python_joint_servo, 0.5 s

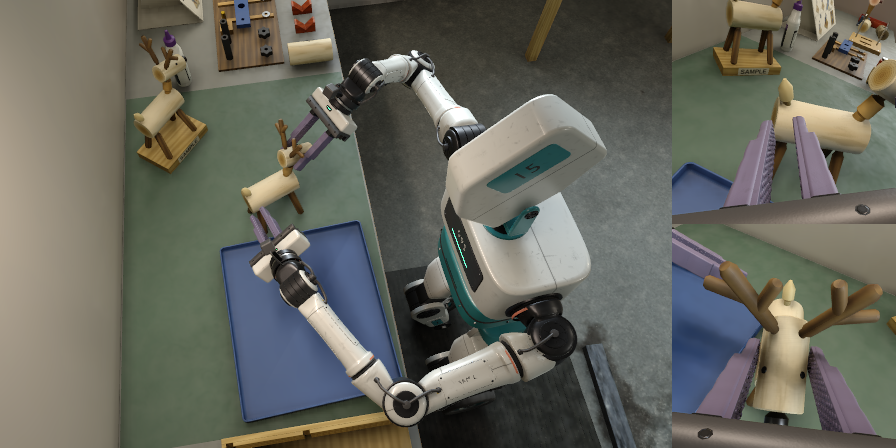R joints 7 75 30 131 -94 78 19, 454 -327 207, 75 27 -60, 33 -94 0, 50. L joints 83 11 -74 76 -77 37 1, 561 -203 173, 20 -90 -38, -85 -35 39, 19. Torso joints 370. Base. Camera 510 427 1324, -9 -44 -89, -97 23 -1
right.servo_j([0.130, 1.317, 0.524, 2.290, -1.644, 1.356, 0.336])
right.gripper.move(0.050)
left.servo_j([1.450, 0.195, -1.290, 1.324, -1.351, 0.654, 0.009])
left.gripper.move(0.019)
torso.move(0.370)
base.move(0.000, 0.000, 0.000)

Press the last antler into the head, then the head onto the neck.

right.servo_j([0.155, 1.316, 0.587, 2.285, -1.589, 1.425, 0.332])
right.gripper.move(0.052)
left.gripper.move(0.060)
